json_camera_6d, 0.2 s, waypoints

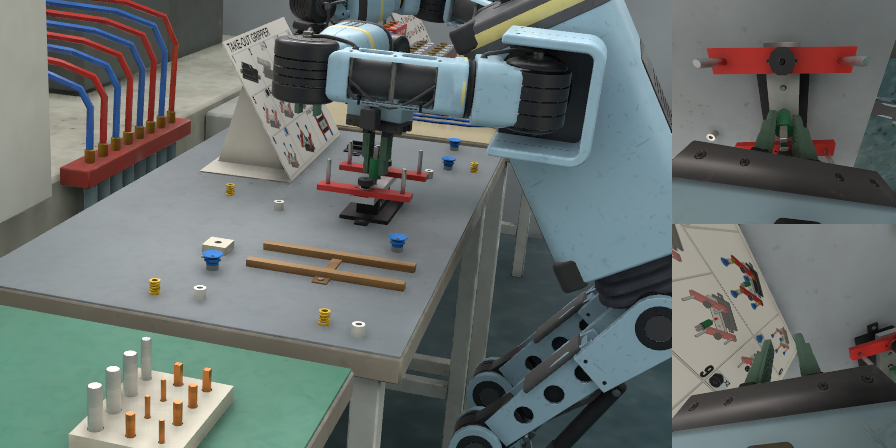R -57 -233 2047, -6 95 32, 90 18 -39, 30. L 72 -104 1845, -6 94 32, 85 22 -47, 21. Base. Camera 581, 6 -94 -32
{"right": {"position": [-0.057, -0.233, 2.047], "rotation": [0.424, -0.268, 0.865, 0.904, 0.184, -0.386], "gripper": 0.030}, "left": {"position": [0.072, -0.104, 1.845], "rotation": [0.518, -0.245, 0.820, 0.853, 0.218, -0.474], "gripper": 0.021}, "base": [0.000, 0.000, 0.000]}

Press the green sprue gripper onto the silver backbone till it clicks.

{"right": {"position": [-0.057, -0.233, 2.047], "rotation": [0.424, -0.268, 0.865, 0.904, 0.184, -0.386], "gripper": 0.030}, "left": {"position": [0.073, -0.099, 1.849], "rotation": [0.518, -0.244, 0.820, 0.853, 0.219, -0.474], "gripper": 0.010}, "base": [0.000, 0.000, 0.000]}
